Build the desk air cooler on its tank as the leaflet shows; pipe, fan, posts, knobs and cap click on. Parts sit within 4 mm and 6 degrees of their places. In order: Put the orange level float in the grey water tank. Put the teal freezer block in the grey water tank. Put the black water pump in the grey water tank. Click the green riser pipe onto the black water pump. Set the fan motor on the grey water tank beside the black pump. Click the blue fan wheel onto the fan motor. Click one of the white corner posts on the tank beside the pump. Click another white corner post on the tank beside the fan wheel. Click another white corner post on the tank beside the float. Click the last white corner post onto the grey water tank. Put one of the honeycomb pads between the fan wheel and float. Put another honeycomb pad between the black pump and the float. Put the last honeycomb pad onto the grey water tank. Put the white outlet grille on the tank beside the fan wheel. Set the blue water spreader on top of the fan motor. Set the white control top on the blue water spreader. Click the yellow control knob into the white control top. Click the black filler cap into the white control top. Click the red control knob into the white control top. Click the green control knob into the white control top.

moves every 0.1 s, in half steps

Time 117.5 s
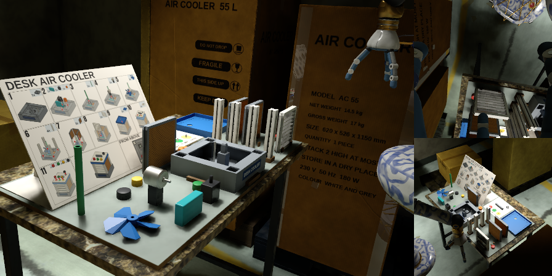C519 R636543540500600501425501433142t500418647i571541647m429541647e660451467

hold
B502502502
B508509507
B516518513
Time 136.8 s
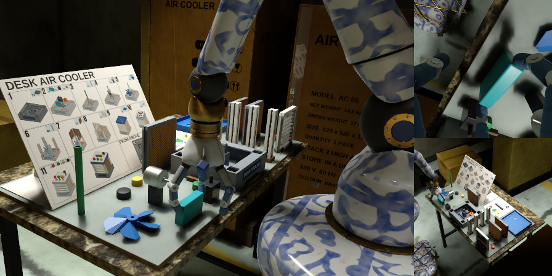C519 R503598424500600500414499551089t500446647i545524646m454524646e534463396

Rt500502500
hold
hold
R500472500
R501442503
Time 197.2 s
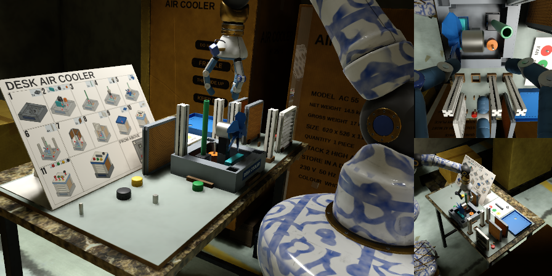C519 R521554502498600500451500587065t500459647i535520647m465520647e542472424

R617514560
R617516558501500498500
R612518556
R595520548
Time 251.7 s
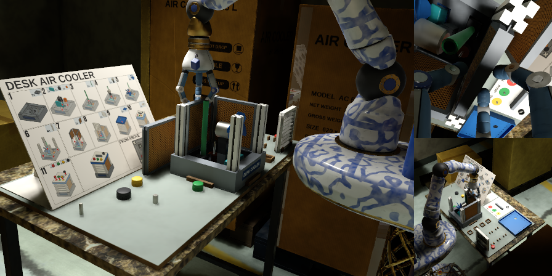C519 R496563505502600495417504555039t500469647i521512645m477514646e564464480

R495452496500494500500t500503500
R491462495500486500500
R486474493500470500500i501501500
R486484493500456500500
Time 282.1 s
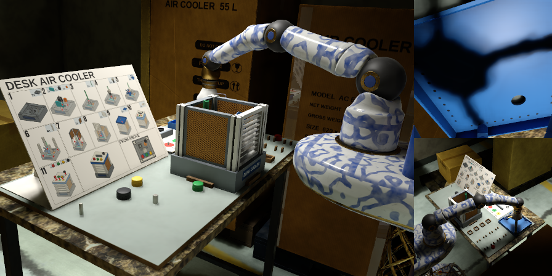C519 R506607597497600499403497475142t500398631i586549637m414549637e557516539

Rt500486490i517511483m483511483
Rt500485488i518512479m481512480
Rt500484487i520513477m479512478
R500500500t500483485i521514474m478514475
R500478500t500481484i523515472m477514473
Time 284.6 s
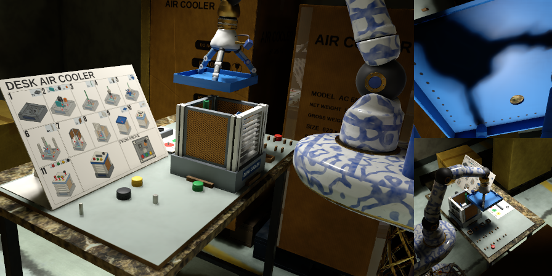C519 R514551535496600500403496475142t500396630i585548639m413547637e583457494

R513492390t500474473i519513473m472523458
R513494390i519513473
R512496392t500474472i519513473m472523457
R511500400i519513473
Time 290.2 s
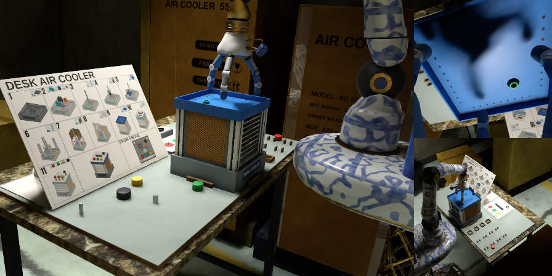C519 R517549496497600499403497476130t500423647i562536647m439535647e592452482

R439474574499518497500t500508500i490494500m510494500
R427492590501528498500t500511500i489494500m511494500
R419504598500534500500t500510500i489494500m511494500
R419510598500534500500t500509500i489494500m511494500
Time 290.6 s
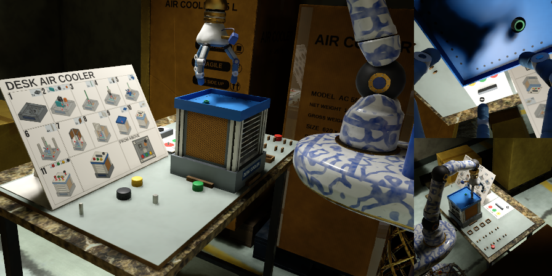C519 R502546514499600498400498494102t500435647i548528647m452528647e577458491

R421514601502534501500t500508500i490494500m510494500
R419516600502534501500t500509500i490494500m510494500
R420524596502534501500t500510500i490494500m510494500
R422536591502534501500t500510500i490494500m510494500
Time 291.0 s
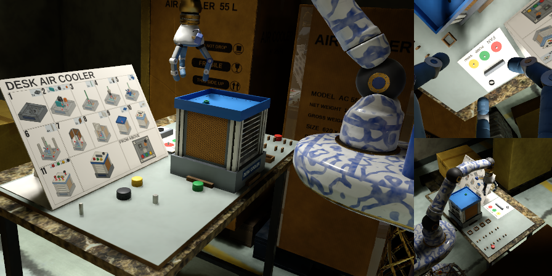C519 R485550536500600498402500520075t500446647i536521647m464521647e559473502

R431548579502532501500t500510500i490494500m510494500
R440560565501528503500t500511500i490494500m510494500
R452574549503528503500t500512500i496497500m504497500
R461590537504528501500t500512500i496497500m505497500
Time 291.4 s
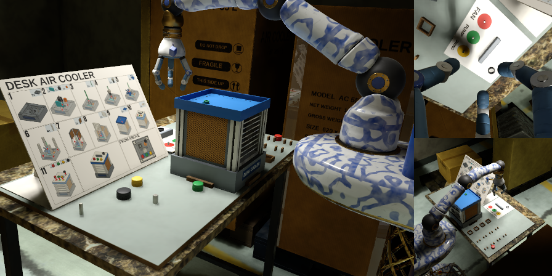C519 R473563551500600499409500541049t500460647i526515647m475514647e544495512

R470606523502522501500t500513500i496498500
R480614514502514501500t500502499i497499499m503499499
R489604507t500509497i486492495m513493495
R496586501t500504500i499500500m501500500
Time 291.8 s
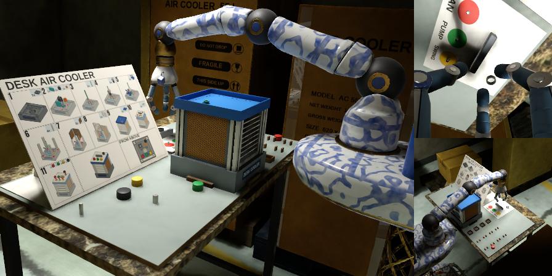C519 R468586554500600500414500551034t500470646i520511645m481511645e538510514

R500564500499500502500t500503501m497501501
R500542500t500499501i502501501m497501501
R500522500t500501500i503501501m497502501
Rm498501501
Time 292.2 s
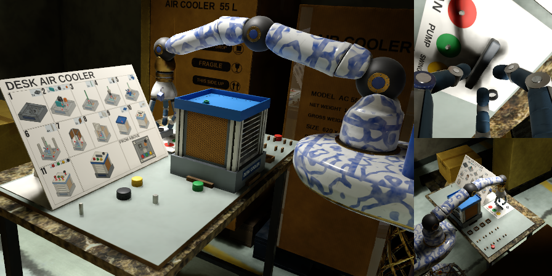C519 R468596554500600500414500551033t500473646i520512646m480511646e538514515

hold
R500498500
hold
Ri499500500m501500500
R500512500t500504500i496498500m505498500
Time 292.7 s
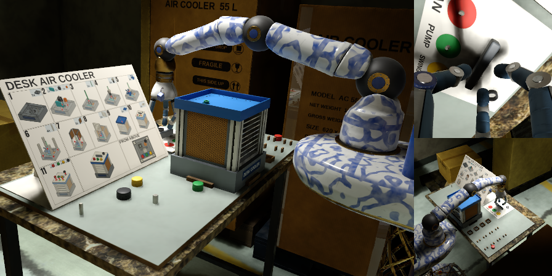C519 R468596554499600500414500551034t500475646i521512647m479512647e538514515

R498530499
R496536499t500504500i496498500m505497500
R498530499t500504500i496498500m505497500
R501518498t500504500i496498500m505497500
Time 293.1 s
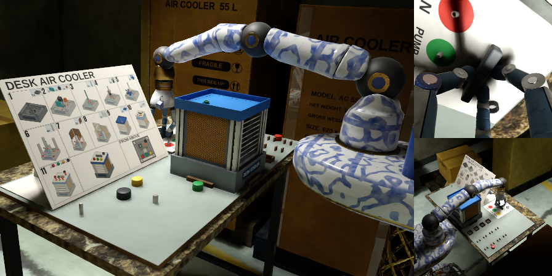C519 R468603554500600500414500551022t500480646i517510647m485509647e537518515

R500506500t500504500i496497500m505497500
Rt500499500i496497500m505497500
Ri500499500m505496499
Rm506496499
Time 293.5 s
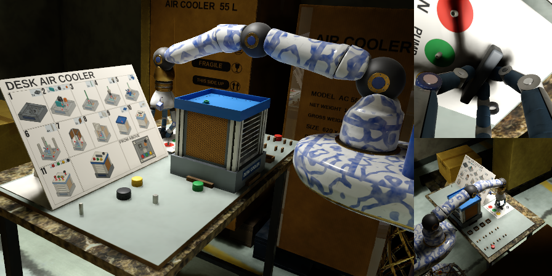C519 R468604554500600500414500551017t500479647i514508647m489507647e537518515

Rm506496499
Rm506496499
Ri499500500m504496499
Rt500507497i491496496m508494494
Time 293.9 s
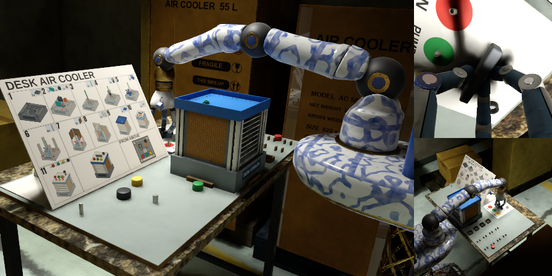C519 R468604554500600500414500551015t500478647i514508647m493506648e537518515

Rt500513494i484492491m514490489
Rt500516493i482490489m518488486
Ri488492492
Ri488492491m515488488
hold
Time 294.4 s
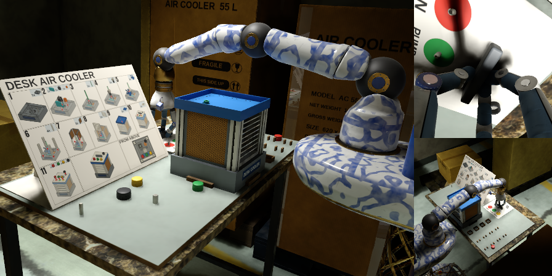C519 R468604554500600500414500551007t500481646i508505644m496505646e537518515

hold
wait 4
R500470500
R500438500
R503410499t500515493i488492492m514488489
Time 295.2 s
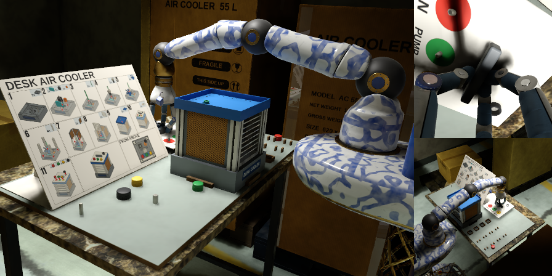C519 R468598554499600500414500551007t500480646i507505643m496505645e537515515

R505394498
R510386495500498500500
R518382492
R524382487
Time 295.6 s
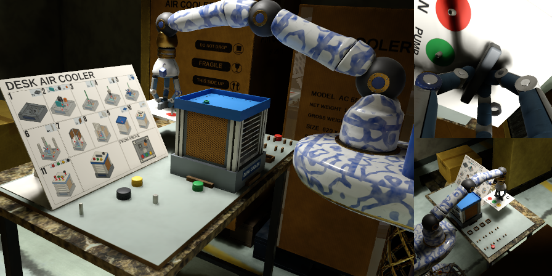C519 R469577553499600500414499551007t500480646i507505643m496505645e541501513

R527384484
R530386483
R530386483m513488490
R530390481
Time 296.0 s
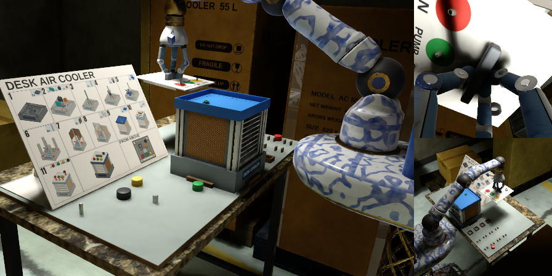C519 R476549550499600500414499550007t500480646i507505643m496505645e548488509

R534398472
R544436448
R553478424
R561504409
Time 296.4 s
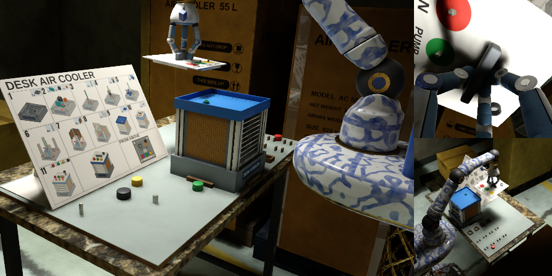C519 R485535539499600500414499550007t500480646i507505643m496505645e558473501

R563516404
R564522402
R564522400
R564520402
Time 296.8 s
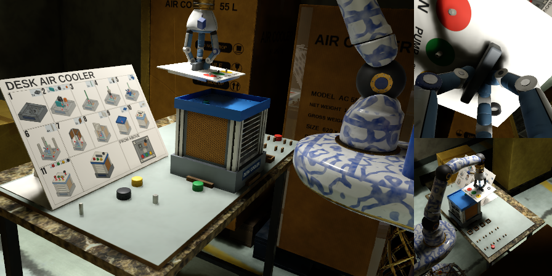C519 R498539517498600500414498550007t500480646i507505643m496505645e575459489

R562520406m512487490
R557518414
R546516427
R530520452
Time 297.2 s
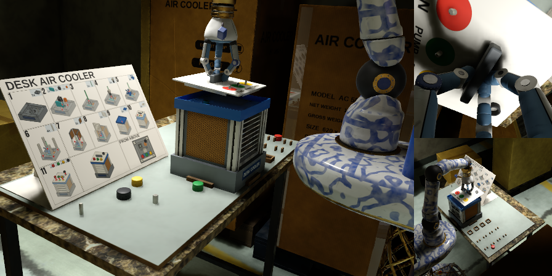C519 R510543499499600500414499551007t500480646i507505643m496505645e587454482

R518522475
R507514488
R501502496500500500500
R500498500
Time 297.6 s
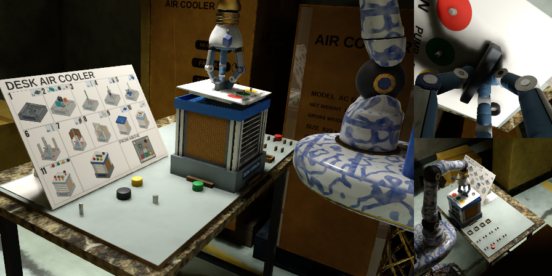C519 R513546495499600500414499551007t500480646i507505643m496505645e588453481

hold
R499498502498502499500
R496498505495504492500
R493500506492506486500t500516492
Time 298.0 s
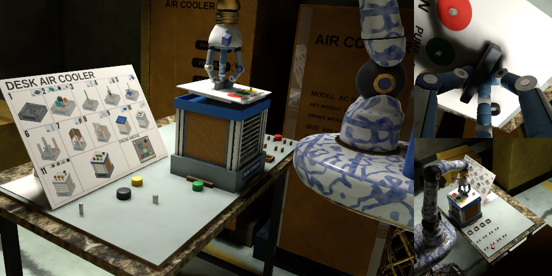C519 R512546495501600499415502552007t500480646i507505643m496505645e587454481

R492502504495504490500
hold
hold
hold
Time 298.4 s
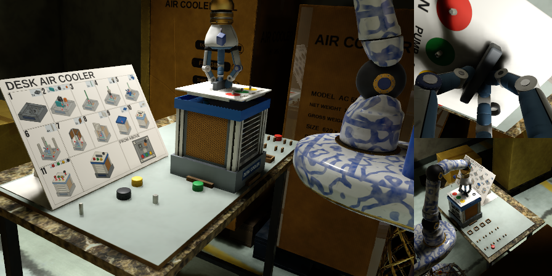C519 R512546496506600496416507553007t500480646i507505643m496505645e583455482

Rm511487491
R502500501
R503504499502500501500
R500508500
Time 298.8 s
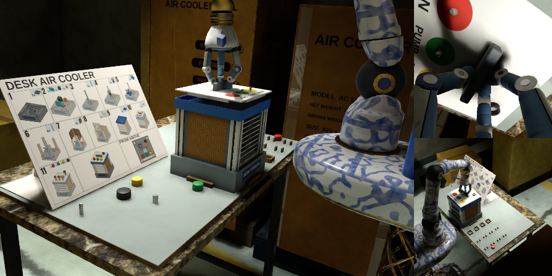C519 R512547495505600497416506553007t500480646i507505643m495505646e584455482

R500508500
R500510500
R500510500
R500510500
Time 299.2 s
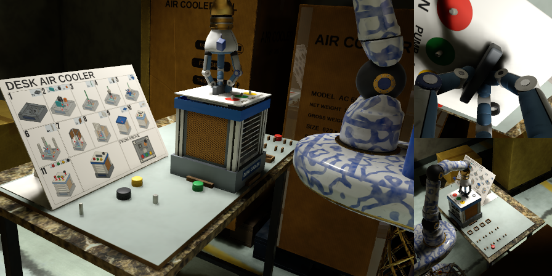C519 R512550495505600497416506553007t500480646i507505643m495505646e583455483

R502510501
R502510501
R500510500
R500506500
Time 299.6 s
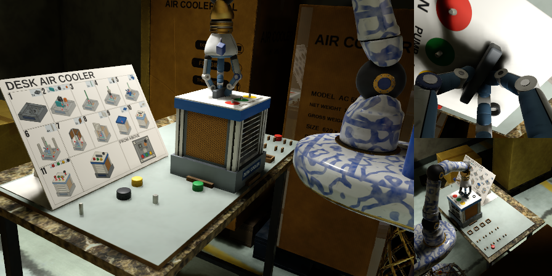C519 R512552496505600497416506553007t500480646i507505643m495505646e582455483

R500498500
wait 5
R500500500t500515493i489493493m511490492
R500502500t500507497i495497497m504495497
Rt500499500i501500500m499500500
Rt500499500i501500500m499500500
Rt500499500i501501500m499501500
Rt500498500i502501500m498501500
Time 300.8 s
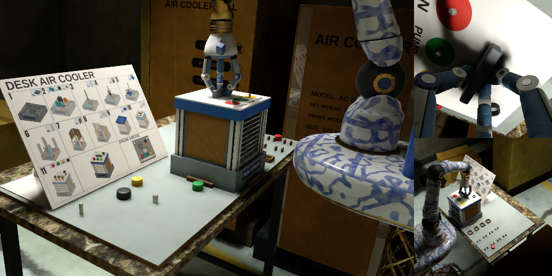C519 R512552496505600497416506553012t500478646i509506644m494506646e582455483

Rt500496500i503502500m496501500
R502496501t500490500i511506502m484507500
R502472501t500488500i516508502m475512500
R497450497t500493500i514507502m481509500
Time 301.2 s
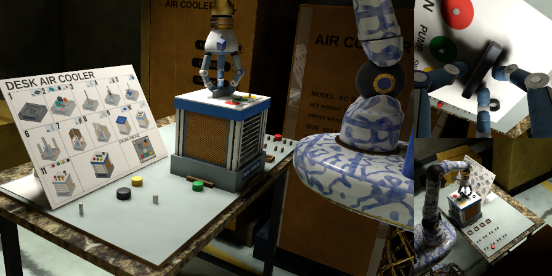C519 R512548496505600497416506553041t500467647i521513645m477514646e583455483

R476450485t500499500m491504500
R450464469t500503500i504502501m499500501
R420490450499498502500
R402514436501498503500
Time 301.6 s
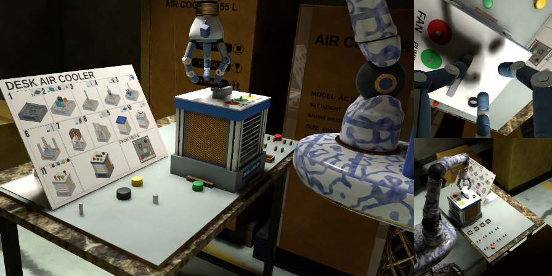C519 R499543487505600497415506553047t500468647i526515646m472516647e577457482

R391528430501498503500
R389538430501498504500i501500500
R394552434500498506500
R402570436502498507500
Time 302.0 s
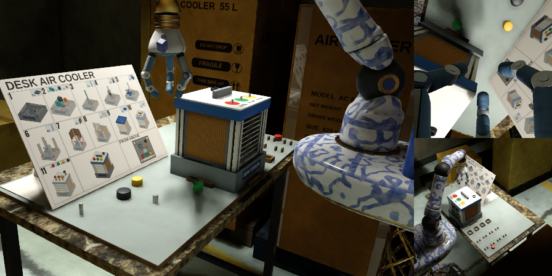C519 R476552473503600498414504552047t500469647i527516647m473516647e556470479

R419592447
R438612460500498506500
R456624473500498506500
R470628483
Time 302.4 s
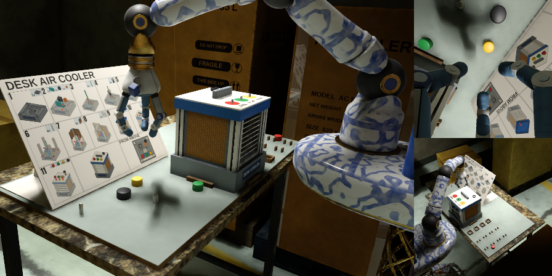C519 R464577464501600499414502551047t500469647i527516647m473516647e541485474

R483620489501500504500
R491606495
R498578499
R499554502
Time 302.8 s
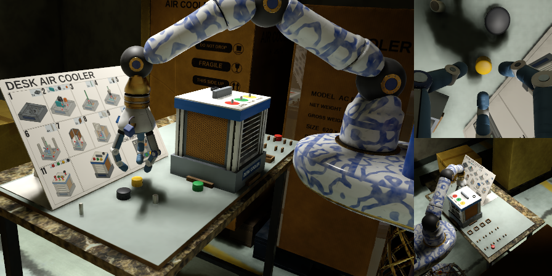C519 R462597463500600499414500551047t500469647i527516647m473516647e535496472

R500528500
R500508500
hold
hold
R501516503t500505500i496498500m505497500
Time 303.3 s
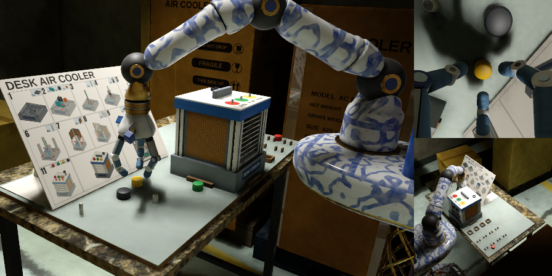C519 R462599463500600499414500551047t500469647i527516647m473516647e534498472

R501532504
R499532504t500505500i496498500m505497500
R499522502t500505500i496498500m505497500
R500510500t500505500i496498500m505497500
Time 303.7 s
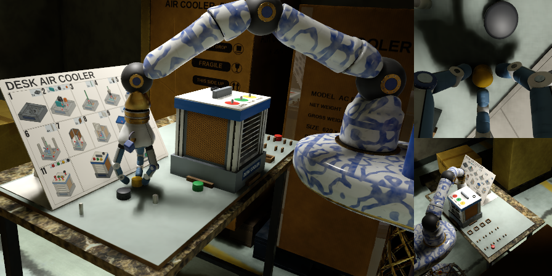C519 R462605464500600499414500551035t500475647i523513647m478512647e532501472

Rt500505500i496498500m505497500
Rt500505500i496497500m505497500
Rt500505500i496497500m505497500
R502500501t500499500i496497500m501499499
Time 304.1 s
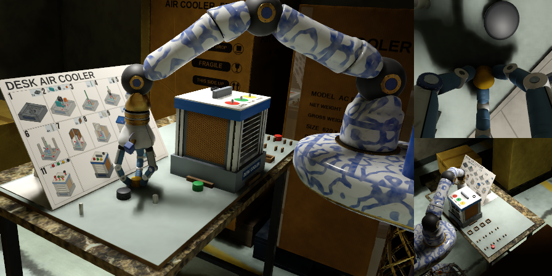C519 R462606464499600499414500551025t500480647i519511647m483510648e532501472

Rt500503498i496498498m505497497
Rt500508496i491495495m510494494
R500500500t500509496i491495495m511494495
R500494500t500508497
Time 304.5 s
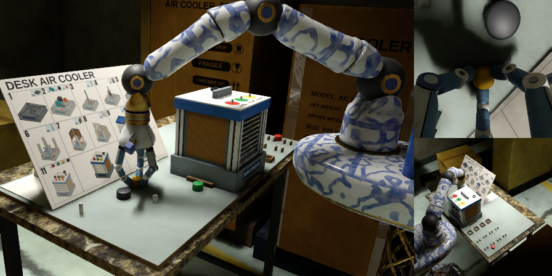C519 R462606464499600499414500551023t500481646i518510646m484509646e532501472

R500468500i491495496
R502436501
R504402501
R509380503
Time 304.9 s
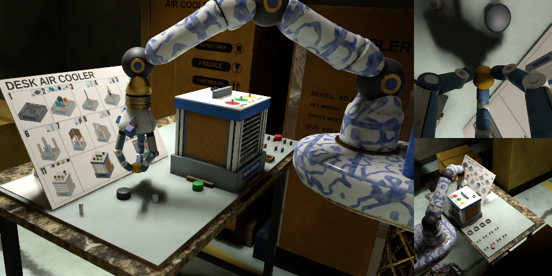C519 R462593464499600499414500551022t500481646i518510646m484509647e536494473

R517370506501500498500t500509497i490494495m511494495
R526366511t500510496i488493494m513493494
R540370519t500511495i487493493m514492493
R554378526
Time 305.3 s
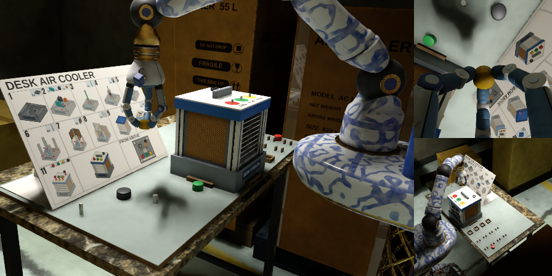C519 R468565467499600499414500551022t500481646i518510646m484509647e547479474

R574394536
R592412546
R608438554
R617460558
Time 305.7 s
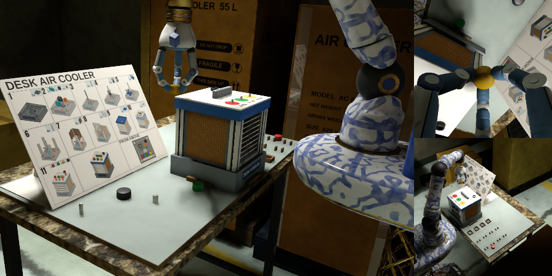C519 R486546476499600499414499551022t500482646i518510646m484509647e567462478

R623472560
R625476560
R623480560501502498500
R621486559
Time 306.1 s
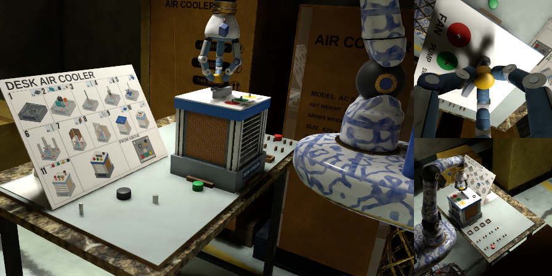C519 R513540489498600499414499551022t500482646i518510646m484509647e592452479

R607500552
R585516542
R550530527
R521536512
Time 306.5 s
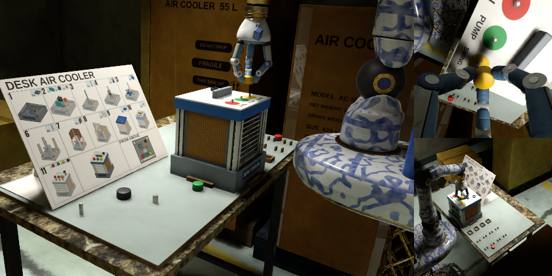C519 R531543498498600500414499551022t500482646i518510646m484509647e606451477

R505524504
R502508501501500498500
hold
hold
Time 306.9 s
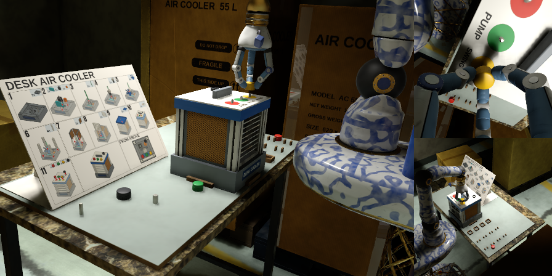C519 R532546498500600500414500551022t500482646i518510646m484509647e605451477

Rt500514494i483489491m518490490
R502502501t500524486i471482479m531482477
R502504501t500534476i461477464m540477462
R502508501t500532478i462478467m538478466
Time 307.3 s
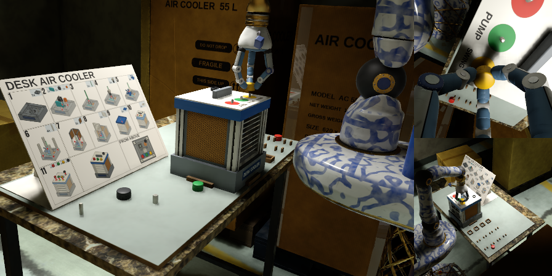C519 R532546498500600500414500551020t500483645i517510646m485509646e605451477

R500510500t500527483i466481474m533481473
R500512500t500523487i469482478m530482477
R500512500
R500510500
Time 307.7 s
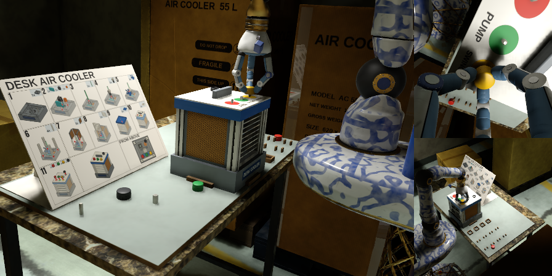C519 R532549498500600500414500551020t500483645i517510646m485509646e604451478

R500510500
R500510500
R500510500
R500512500
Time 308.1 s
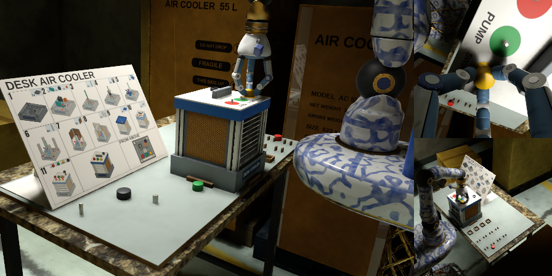C519 R532551498499600500414500551020t500483645i517510646m485509646e603451478

R500514500t500526485i467481476m532482475
R500518500t500529482i464479471m535480470
R500522500t500532478i461478466m538478464
R500526500t500533477i460477464m540477462
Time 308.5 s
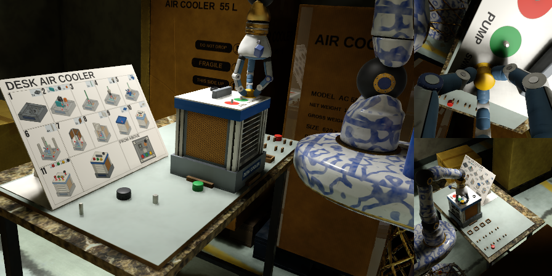C519 R532551498499600500414499551020t500483645i517510645m485509645e603451478

R500528500m539477463
Ri460477465
hold
hold
R498508499t500522488i471483481m528483480
